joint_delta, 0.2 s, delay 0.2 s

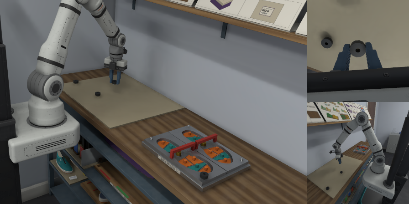R joints -19 21 116 1 43 -14, 493 150 107, 0 1 -100, 54 -84 -1, 28. Torso joints 508. Base. Camera -442 -1271 763, 59 69 -41, 78 -62 9

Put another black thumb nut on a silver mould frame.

R644497493493512366472 B500500500
